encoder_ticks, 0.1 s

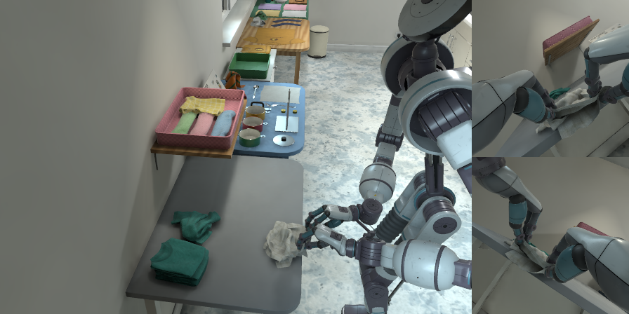R joints 9 29 -73 109 -93 -60 102, 351 83 764, 78 21 -60, 57 16 80, 0, tips 21 47 154, 29 64 155, 5 62 155. L joints -28 33 -13 123 -104 -16 121, 380 201 791, 68 -17 -71, -69 19 -70, 0, tips 19 -51 154, 31 -62 155, 4 -61 155. Torso joints 538. Base. Camera 456 1285 1892, 13 -82 -56, -99 -15 -1
2146,2379,1221,3291,988,1370,3205,0,21,47,154,29,64,155,5,62,155,1730,2428,1901,3447,870,1866,3426,0,19,-51,154,31,-62,155,4,-61,155,538,0,0,2048

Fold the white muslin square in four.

2146,2382,1221,3294,988,1370,3203,0,25,81,139,29,40,144,7,50,149,1749,2477,1849,3422,793,1780,3519,0,25,-85,138,28,-41,145,7,-50,149,537,0,0,2048
